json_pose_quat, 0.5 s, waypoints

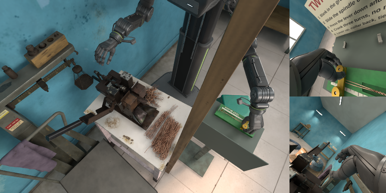R 536 -84 286, 64 18 -74, 72 20 67, 35, tips 12 15 105, 18 63 106, 3 63 105, -10 64 102, -23 65 92. L 207 570 79, -8 -8 -99, -64 -76 11, 19, tips 16 -22 105, 19 -53 105, 5 -53 105, -8 -34 51, -17 -33 46. Base. Camera 771 460 925, -33 -38 -87, -73 69 -2
{"right": {"position": [0.536, -0.084, 0.286], "rotation": [0.216, 0.567, 0.742, 0.285], "gripper": 0.035, "thumb": [0.012, 0.015, 0.105], "index": [0.018, 0.063, 0.106], "middle": [0.003, 0.063, 0.105], "ring": [-0.010, 0.064, 0.102], "little": [-0.023, 0.065, 0.092]}, "left": {"position": [0.207, 0.570, 0.079], "rotation": [0.049, 0.939, -0.341, -0.023], "gripper": 0.019, "thumb": [0.016, -0.022, 0.105], "index": [0.019, -0.053, 0.105], "middle": [0.005, -0.053, 0.105], "ring": [-0.008, -0.034, 0.051], "little": [-0.017, -0.033, 0.046]}, "base": [0.000, 0.000, 0.000]}

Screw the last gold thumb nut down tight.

{"right": {"position": [0.537, -0.083, 0.286], "rotation": [0.216, 0.567, 0.742, 0.284], "gripper": 0.036, "thumb": [0.012, 0.015, 0.104], "index": [0.018, 0.064, 0.105], "ring": [-0.010, 0.063, 0.102]}, "left": {"position": [0.206, 0.569, 0.079], "rotation": [0.032, 0.552, -0.832, -0.043], "gripper": 0.004, "thumb": [0.013, -0.039, 0.099], "index": [0.018, -0.047, 0.103], "middle": [0.005, -0.048, 0.102], "ring": [-0.008, -0.035, 0.048], "little": [-0.018, -0.034, 0.044]}, "base": [-0.001, 0.000, 0.001]}
